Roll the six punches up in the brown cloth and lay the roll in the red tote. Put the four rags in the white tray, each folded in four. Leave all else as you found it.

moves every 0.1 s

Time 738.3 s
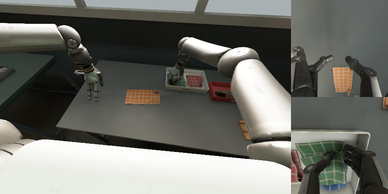C557 R558641386493600501400493506026t500477645i523521646m500521647r477521647e577546315 L428617351500600500515500599030t500525645i523405636m500477647r477398629e382519299 E505556

R499500498t500506500i500495500m500495500r500495500
hold
Rt500506500i500495500m500495500r500495500
R500499498t500506500i500495500m500495500r500495500
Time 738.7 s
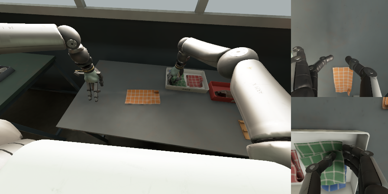C557 R558642386493600501400493506015t500483645i523516646m500516647r477516647e577546315 L428617351500600500515500599030t500525645i523405636m500477647r477398629e382519299 E505556

R499499498t500506500i500495500m500495500r500495500
R499499498t500506500i500495500m500495500r500495500
R499499498t500506500i500495500m500494500r500494500
Rt500506500i500495500m500494500r500494500
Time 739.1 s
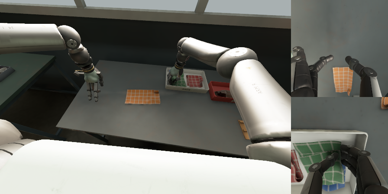C557 R557642386493600501400493506004t500489645i523511647m500511647r477511647e576546315 L428617351500600500515500599030t500525645i523405636m500477647r477398629e382519299 E505556

R500499498t500506500i500495500m500494500r500494500
Rt500506500i500495500m500494500r500494500
Rt500507499i500495500m500493499r500494499
Rt500503498i500495500m500496498r500493499
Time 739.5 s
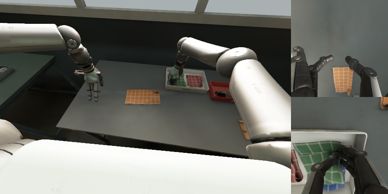C557 R557642386493600501400493506000t500491647i523505647m500509649r477504647e576546315 L428617351500600500515500599030t500525645i523405636m500477647r477398629e382519299 E505556

Rt500503498i500495500r500495499
R501497497t500509496i500498499m500493497r500498499
R500495496t500513495i500498498m500491497r500497498
R500494496t500515493i500497497m500489496r500496497
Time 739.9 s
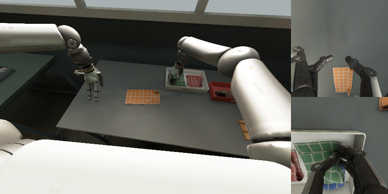C557 R556641386493600501400493506000t500491646i523503646m500509648r477502647e577546315 L428617351500600500515500599030t500525645i523405636m500477647r477398629e382519299 E505556

R501494497r500496498
R501494497t500514494
R500495497
R500495497
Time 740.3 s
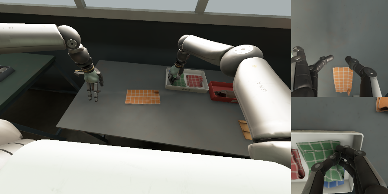C557 R556638385494600501400493506000t500492646i523500644m500510648r477501646e578544315 L428617351500600500515500599030t500525645i523405636m500477647r477398629e382519299 E505556

R501495497
R501496497
hold
hold
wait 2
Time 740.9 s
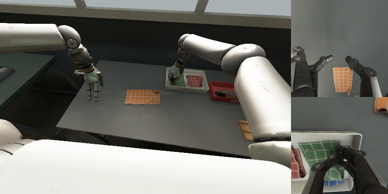C557 R556637385494600501400493506000t500492646i523500644m500510648r477501646e579543314 L428617351500600500515500599030t500525645i523405636m500477647r477398629e382519299 E505556

R501498496
R500497493
R500497492
R500497492
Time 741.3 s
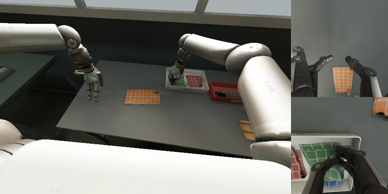C557 R556637383494600501400494506000t500492646i523500644m500510648r477501646e581542314 L428617351500600500515500599030t500525645i523405636m500477647r477398629e382519299 E505556

R500498492
R500499492500500501500
R500501492
R500501493
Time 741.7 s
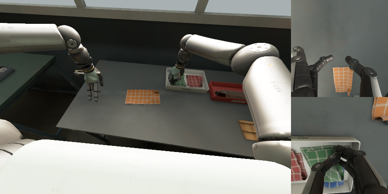C557 R556637380493600501400493506000t500492646i523500644m500510648r477501646e585542313 L428617351500600500515500599030t500525645i523405636m500477647r477398629e382519299 E505556

R500500495
hold
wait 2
R501500498
R501503498
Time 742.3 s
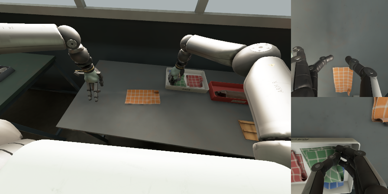C557 R556637380493600501400493506000t500492646i523500644m500510648r477501646e586542312 L428617351500600500515500599030t500525645i523405636m500477647r477398629e382519299 E505556

R501505499
R502505499
R502504499
R502504498
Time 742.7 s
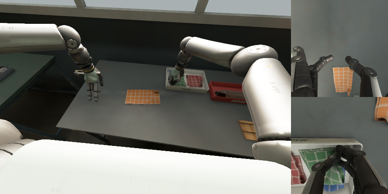C557 R556639380493600501400493506000t500493646i523500644m500510649r477501646e586543313 L428617351500600500515500599030t500525645i523405636m500477647r477398629e382519299 E505556

R502505498
hold
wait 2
Rt500511495i500501501m500489496r500498499
Rt500501497i500508502m500497497r500506500
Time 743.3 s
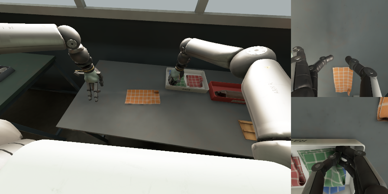C557 R556641380493600501400493506000t500493646i523500644m500510649r477501646e586544313 L428617351500600500515500599030t500525645i523405636m500477647r477398629e382519299 E505556

Rt500490499i500517502m500507498r500516501
Rt500485499i500519502m500510498r500518501
Rt500483500i500515501m500512499r500515501
Rt500490500m500507500
